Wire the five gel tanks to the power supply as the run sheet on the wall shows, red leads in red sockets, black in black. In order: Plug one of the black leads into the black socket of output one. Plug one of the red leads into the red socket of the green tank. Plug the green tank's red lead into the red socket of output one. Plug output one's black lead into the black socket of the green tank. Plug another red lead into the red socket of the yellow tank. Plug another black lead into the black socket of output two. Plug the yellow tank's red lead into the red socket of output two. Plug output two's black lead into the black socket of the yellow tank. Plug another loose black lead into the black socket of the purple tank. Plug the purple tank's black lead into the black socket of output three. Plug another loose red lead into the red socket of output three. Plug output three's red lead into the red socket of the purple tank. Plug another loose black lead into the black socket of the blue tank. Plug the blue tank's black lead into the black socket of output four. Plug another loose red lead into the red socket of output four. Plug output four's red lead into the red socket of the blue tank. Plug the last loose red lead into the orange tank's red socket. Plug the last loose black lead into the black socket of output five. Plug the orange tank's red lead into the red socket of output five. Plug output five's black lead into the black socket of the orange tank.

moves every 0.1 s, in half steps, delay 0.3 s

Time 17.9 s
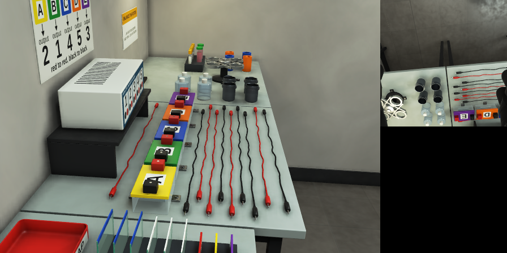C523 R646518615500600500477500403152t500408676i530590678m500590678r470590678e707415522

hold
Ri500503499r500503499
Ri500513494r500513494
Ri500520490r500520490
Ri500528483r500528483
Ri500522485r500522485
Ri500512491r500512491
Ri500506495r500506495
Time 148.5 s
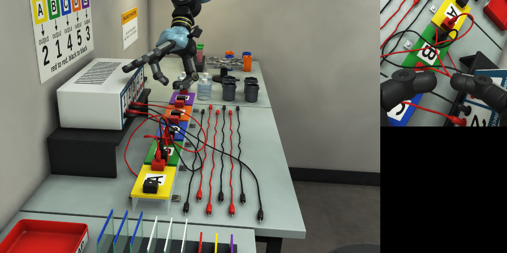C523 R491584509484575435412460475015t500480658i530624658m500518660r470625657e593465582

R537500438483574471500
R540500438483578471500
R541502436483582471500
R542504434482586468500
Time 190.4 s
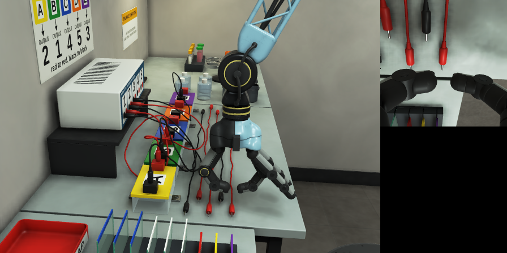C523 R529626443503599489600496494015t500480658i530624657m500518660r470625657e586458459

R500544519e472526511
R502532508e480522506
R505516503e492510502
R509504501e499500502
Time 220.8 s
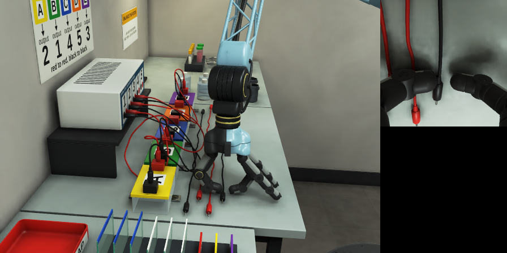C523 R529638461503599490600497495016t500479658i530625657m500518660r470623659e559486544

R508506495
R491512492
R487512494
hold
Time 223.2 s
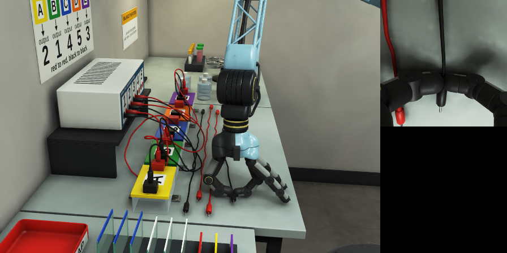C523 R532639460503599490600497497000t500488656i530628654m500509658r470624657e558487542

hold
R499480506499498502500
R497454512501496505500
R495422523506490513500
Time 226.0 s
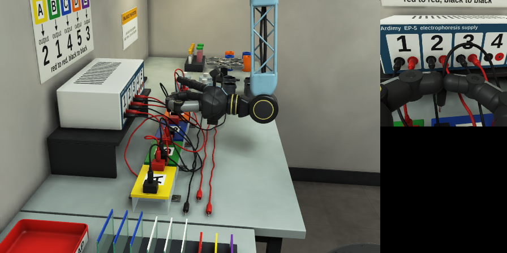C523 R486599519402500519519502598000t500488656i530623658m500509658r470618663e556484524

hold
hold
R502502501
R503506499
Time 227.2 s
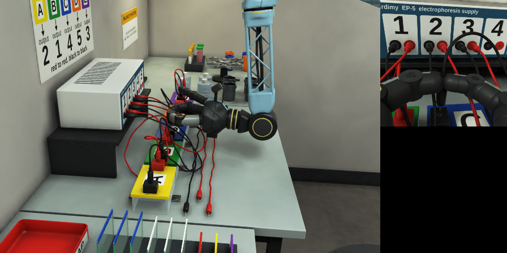C523 R487607520402497520520500598000t500488656i530623658m500509658r470618663e552495521

R495506501
R497506501
R500508500
R504506500
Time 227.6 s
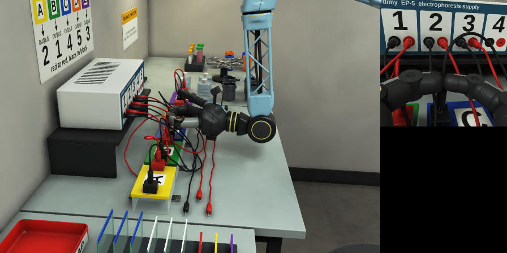C523 R486609520402496520520500598000t500488656i530623658m500509658r470618663e551496521

R508506498
R509506496
R510506495
R509506496
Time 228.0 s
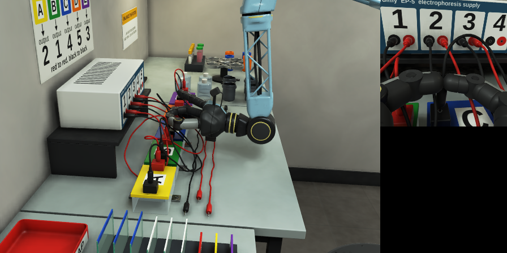C523 R486609520402496520520501598000t500488656i530623658m500509658r470618663e551497522

R508508498
R504512500r500502499
R503516499
R502520501r500502498
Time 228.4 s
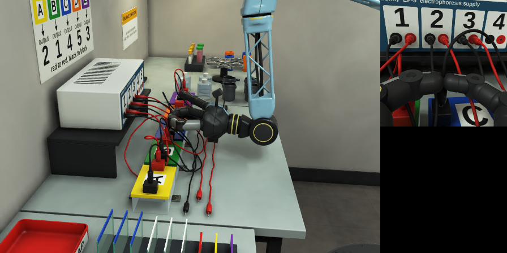C523 R488610519402496520520500598000t500488656i530623658m500509658r470618663e551498521

R503522499r500501499
R503522499
Ri500502498r500501499
hold
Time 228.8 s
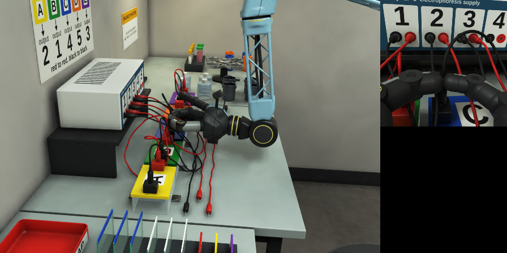C523 R488611519402496520520500598000t500488657i530623658m500509659r470619662e550499521

hold
R504514500t500497501i500503497m500505501r500506494
R502510501t500492502m500509502r500507494
R502506501t500489502m500512502r500507493
R500504500t500489501m500509501r500507493
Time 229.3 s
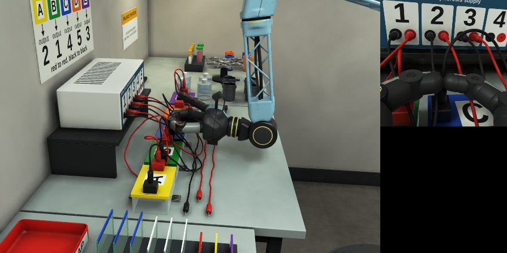C523 R488612519402496520520499598000t500488657i530623659m500509659r470619662e550500521

R499502497t500490501m500503500r500506493
R500500496m500499499r500508492
Rt500493502m500498500r500508491
R501500494r500505494
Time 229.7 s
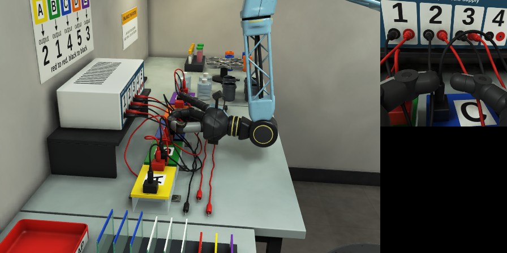C523 R488612520402497520520500598014t500482657i530623659m500519661r470622659e550499522

R506502494r500502498
R515500495t500496502
R532492498504500498500t500498502r500502498e502488489
R550480507508502491500t500503500r500502498e510468487
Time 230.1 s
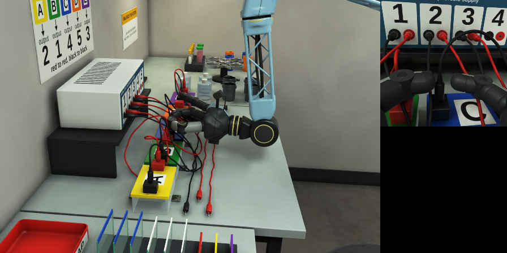C523 R489611520402497520519501598017t500478657i530623659m500518660r470625656e550499522

R575468519516504482500t500505499
R591460534523508470500t500505499r500502498
R588456544529514459500e552386529
R576460548533518452500e566384561
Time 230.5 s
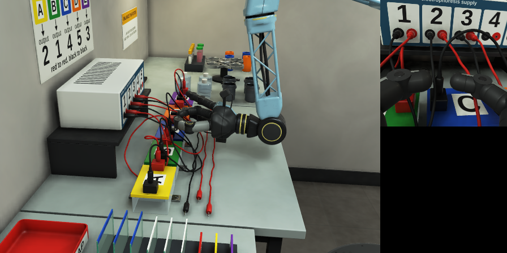C523 R495610519402499520520497598020t500475659i530623659m500518660r470624658e551496520

R562466552533518450500e573388558
R549472551527514451500e576390525
R537474548523512453500e576394494
R532476547523512453500e578402479
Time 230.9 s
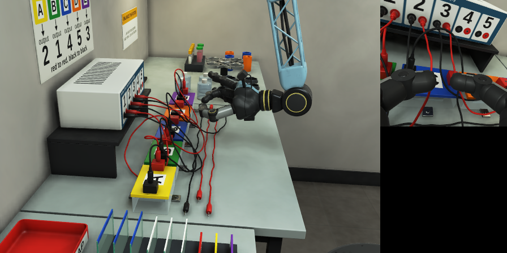C523 R515601530409524532524467591015t500479658i530623659m500518660r470624658e565468529

R529476553520508451500e585404483
R526476558514500450500e591408492
R523474563512496449500e593416493
R520474568507490450500e592426502
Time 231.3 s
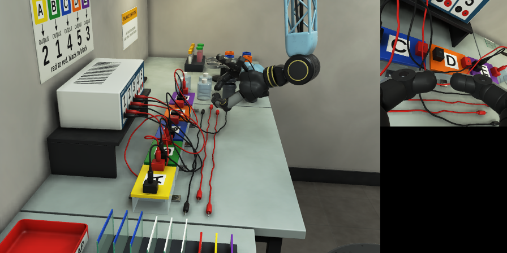C523 R523597539422543545517446582015t500479658i530623659m500518660r470624658e577452527

R518476571501482452500
R519476577500474453500
R521478578496466456500
R523478577493460458500
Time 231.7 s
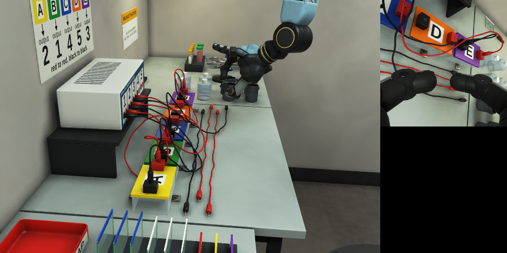C523 R528592552439564547493436577015t500479658i530623659m500518660r470624658e596435526

R533480581492456460500
R543486584492450463500
R550490587492446463500
R568496597494442456500e522504560
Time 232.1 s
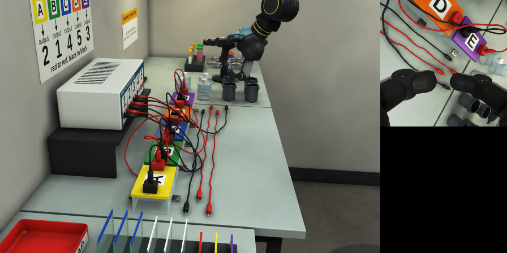C523 R533588569454582533455446571015t500479658i530623659m500518660r470623658e611426530

R580504600493440454500e503514553
R581522591493444454500
R578542587495448455500
R566570577495454457500
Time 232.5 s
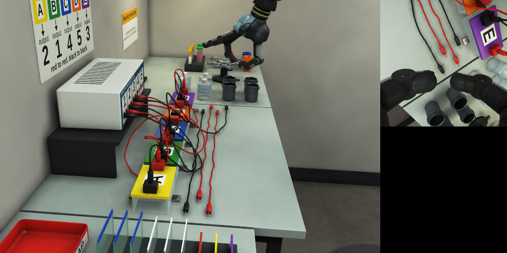C523 R544586587471595513418468548015t500479658i530623659m500518660r470623658e619424542

R549592562495462462500
R527598537497474475500
R510588518498486485500
R502568504500494493500
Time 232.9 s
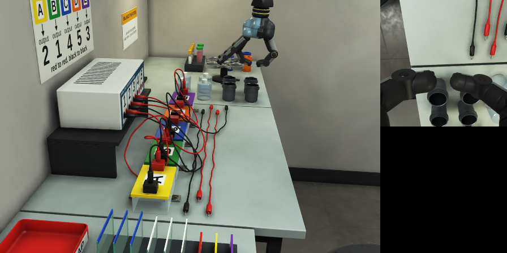C523 R563597607503600501400503508015t500479658i530623659m500518660r470623658e608437559

R498548499
R498524499501498498500
hold
hold
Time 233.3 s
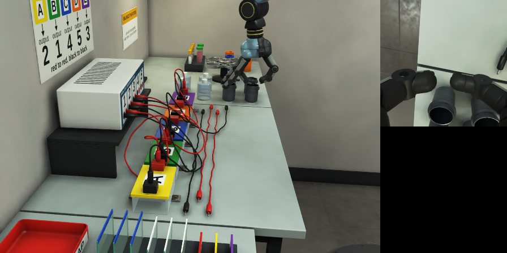C523 R566612611513599500401513498015t500479658i530623659m500518660r470623658e600446565

hold
R500514496
R502530492502498501500
R503550490500496500500
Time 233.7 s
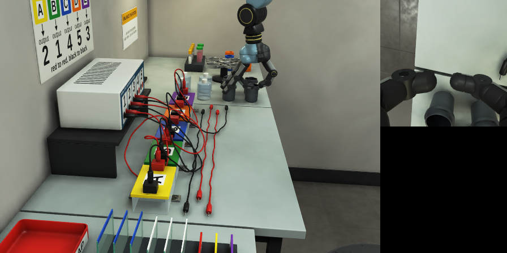C523 R566615611514599500401514497015t500479658i530623659m500518660r470623658e598448566

R503560490499496502500
R501562494
R502554497502498501500
R501540498
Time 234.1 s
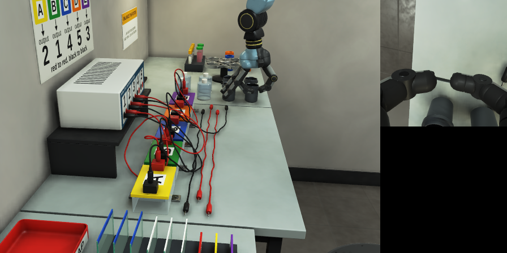C523 R566623609514599501401514495015t500479658i530623659m500518660r470623658e594454569

R501528498
R507514500
R512504500r500501499
R519500500i500503497r500502498
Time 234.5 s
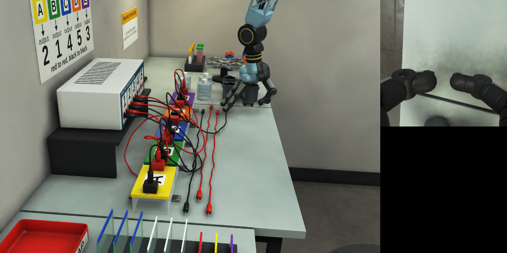C523 R566633608514599501401514494015t500479658i530623659m500518660r470623658e590459571

R523500497i500504496
R525500497
R524498498i500505495
R513490501r500503497
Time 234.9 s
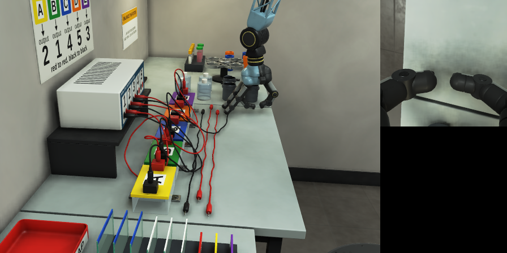C523 R569635608513599501401513494015t500480658i530623658m500518660r470623658e591460572

R502478501i500503497
R487464502501502503500i500502498
R474456505503506507500
R444458511506512513500
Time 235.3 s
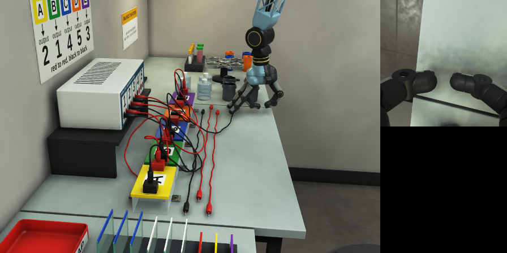C523 R573633608513599501401513494015t500480658i530625657m500518660r470623658e593457572

R415466517510516518500i500502498
R410480518511518521500
R418492516511516521500
R443504512507512516500i500502498
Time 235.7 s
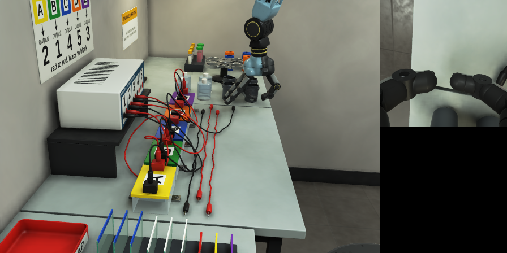C523 R567626609508600504400508499015t500480658i530624658m500518660r470623658e595452569

R463512508504508512500
R482510503502504508500
Ri500502498
hold
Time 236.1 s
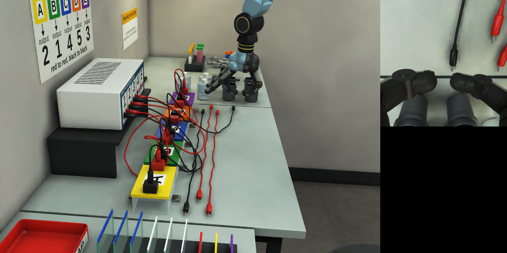C523 R549624613495599511401494511015t500480658i530624658m500518660r470623658e592454567

hold
R498516492
R494534482500498500500
R493552481500496500500
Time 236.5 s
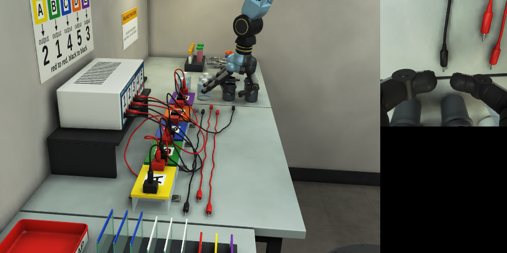C523 R547624613492599511401491512015t500480658i530624658m500518660r470623658e592454567

R493558484
R496550491500498500500
R499536495
R501518498
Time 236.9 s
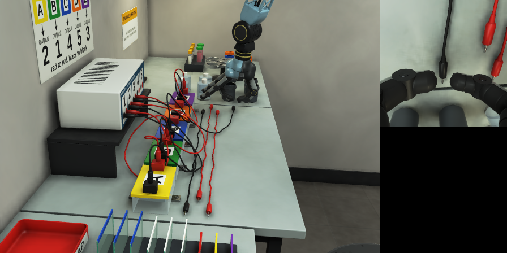C523 R546631611492599511401491511015t500480658i530623658m500518660r470623658e589458568

R500504500502500501500i500502498
Ri500502498
hold
Rt500501501i500501499m500498500r500502498
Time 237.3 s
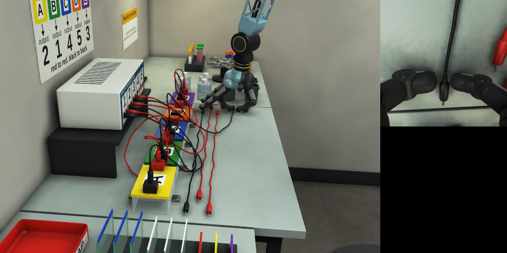C523 R546639609492599511401491510014t500480658i530624658m500518660r470623658e585464570

R499504502t500504501m500495500
R500504504m500495500
R500504504t500504501m500495500r500502498
Rt500503501m500495500
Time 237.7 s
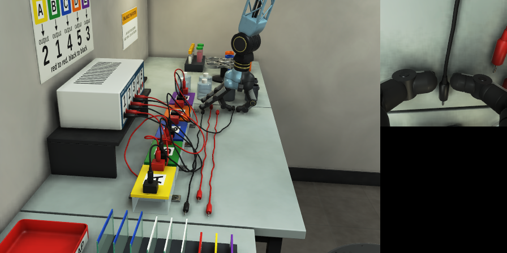C523 R546639609492599512401491510014t500480657i530624658m500518660r470623658e585464570

R499504502t500503501m500495500
Rt500501499m500495497r500502498
Rt500508495i500498502m500485490r500499500
Rt500514490i500494505m500476482r500496503
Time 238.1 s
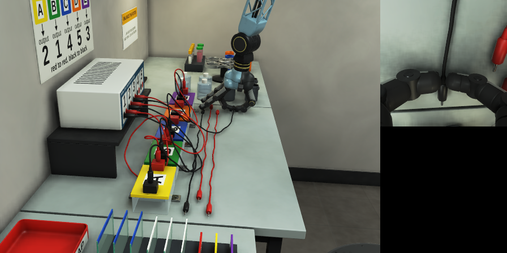C523 R545639610492599512401491510004t500485657i530624658m500512660r470622659e585464570

Rt500518489i500490508m500473480r500493505
Rr500494504
Ri500503497m500473480r500507495
Ri500506494r500507495
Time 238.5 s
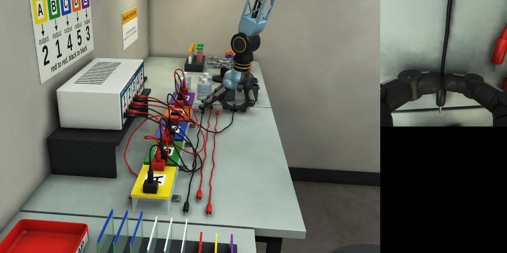C523 R545639610492599512401490510000t500487656i530623658m500508658r470617663e585464570

Ri500507494r500507495
Ri500502498r500507495
Rr500507494
Ri500497503
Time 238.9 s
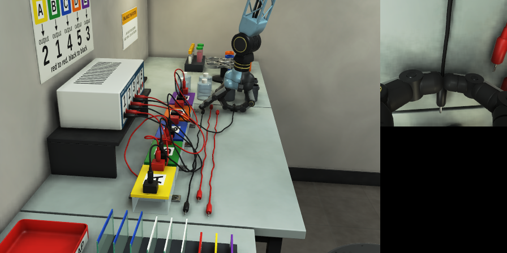C523 R545639610491599511401490510000t500488657i530626656m500508659r470615666e585464571

Rr500506494
hold
hold
hold
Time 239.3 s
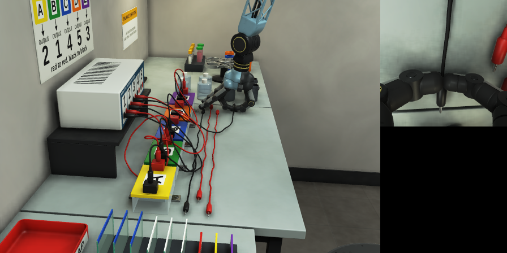C523 R545639610492599512401491510000t500488657i530624658m500508659r470619662e585464570

hold
R499480495498496499500
R495456490498494499500
R488424481496490500500
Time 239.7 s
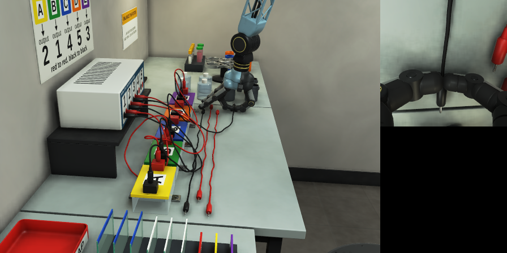C523 R545639610492599512401491510000t500488657i530625657m500508659r470619662e585464570

R480404471494482499500
R468394464489474498500e554434481
R458396454485468498500e555446491
R445406448481458500500e551462508
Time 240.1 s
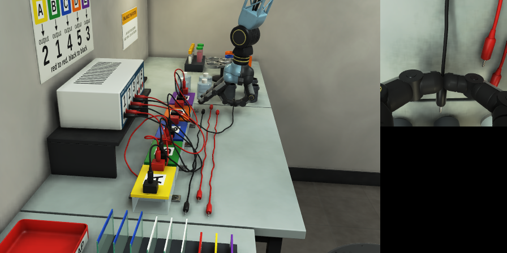C523 R543628607492599509400491504000t500488657i530625657m500508659r470619662e592454566

R436416443480450502500e545480522
R428430438478446505500e533498539
R418442434476442509500e519516546
R413454431473438514500e505534557
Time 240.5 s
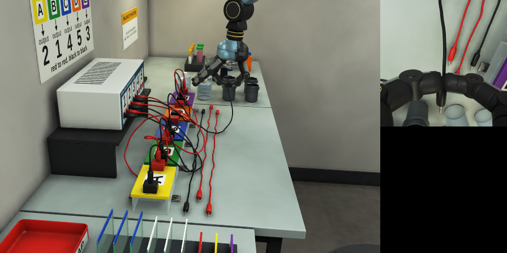C523 R533607596491600496403491477000t500488657i530625657m500508659r470619662e602445566

R410464429471436517500
R408474428471436520500
R406482427473438526500
R406494424472440530500
